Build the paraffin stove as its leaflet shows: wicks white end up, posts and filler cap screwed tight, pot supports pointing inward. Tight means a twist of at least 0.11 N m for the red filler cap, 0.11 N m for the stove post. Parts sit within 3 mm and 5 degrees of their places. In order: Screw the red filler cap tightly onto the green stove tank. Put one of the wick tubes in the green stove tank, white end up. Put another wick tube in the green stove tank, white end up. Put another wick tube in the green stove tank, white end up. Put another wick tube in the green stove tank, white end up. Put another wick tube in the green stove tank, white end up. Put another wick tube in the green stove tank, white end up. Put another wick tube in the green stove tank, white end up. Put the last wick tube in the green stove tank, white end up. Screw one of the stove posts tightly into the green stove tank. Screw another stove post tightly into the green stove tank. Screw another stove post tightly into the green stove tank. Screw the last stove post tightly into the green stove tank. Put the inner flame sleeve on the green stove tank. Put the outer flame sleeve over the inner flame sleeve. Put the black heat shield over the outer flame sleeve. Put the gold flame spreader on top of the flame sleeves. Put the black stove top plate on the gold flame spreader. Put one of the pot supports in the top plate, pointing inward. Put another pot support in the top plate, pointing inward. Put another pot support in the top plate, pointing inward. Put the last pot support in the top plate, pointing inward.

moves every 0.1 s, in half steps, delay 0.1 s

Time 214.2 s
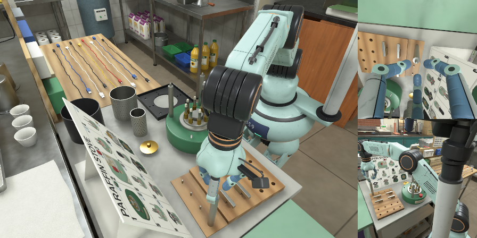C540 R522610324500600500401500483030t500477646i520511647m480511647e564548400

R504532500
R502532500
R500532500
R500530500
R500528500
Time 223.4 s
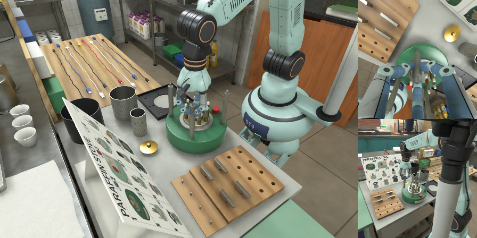C540 R511607391500600500461500592012t500485646i512507646m488507646e575516442

R500500500502618500500
R500500500502618500500
R500500500500612500500
R498500502500570500500
hold
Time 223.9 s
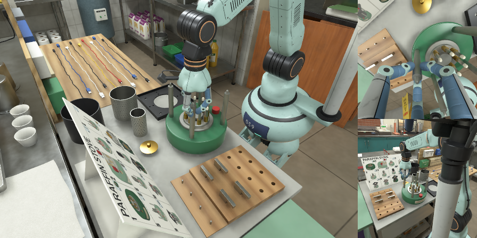C540 R511607391500600500560500580012t500485646i512507646m488507646e575516442

R500500500500504500500
hold
hold
Rt500510495i487492492m512491492
R498498500500492500500t500503499i495497498m504497498
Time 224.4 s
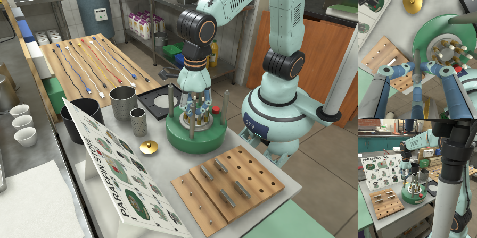C540 R511607391500600500564500577012t500485646i512507646m488507646e575516442

R498498500500450500500t500499500i501501500m499501500
R498498500500406500500t500497500i503502500m498502500
R500500500500384500500t500497500m498502500
R500500500500380500500
R500500500498380500500t500499500i502501500
